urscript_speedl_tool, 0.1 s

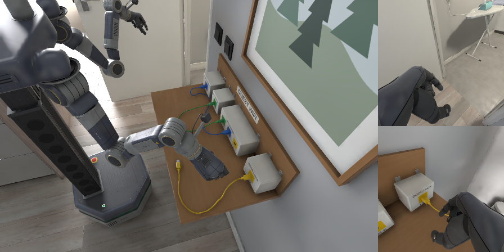R 108 678 377, 36 88 30, 64 1 -77, 20, tips 15 22 124, 15 71 126, 7 43 74, -10 40 66, -21 39 59. L -254 614 1238, 47 88 -4, -9 0 -100, 20, tips 14 -22 124, 15 -71 125, 7 -43 74, -10 -40 66, -22 -39 59. Base. Camera 766, 0 77 64, 100 0 0

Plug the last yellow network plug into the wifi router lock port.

speedl(in_tool([-0.049, -0.098, -0.011, 0.31, -0.01, -0.61]), a=5) # right
rq_move(202) # right
set_thumb([0.000, 0.000, 0.000]) # right
set_index([0.000, 0.000, 0.000]) # right
set_middle([0.000, 0.000, 0.000]) # right
set_ring([0.000, 0.000, 0.000]) # right
set_little([0.000, 0.000, 0.000]) # right
speedl(in_tool([0.000, 0.000, 0.000, 0.00, 0.00, 0.00]), a=5) # left
rq_move(201) # left
set_thumb([0.000, 0.000, 0.000]) # left
set_index([0.000, 0.000, 0.000]) # left
set_middle([0.000, 0.000, 0.000]) # left
set_ring([0.000, 0.000, 0.000]) # left
set_little([0.000, 0.000, 0.000]) # left
set_base([0.000, 0.000, 0.00])
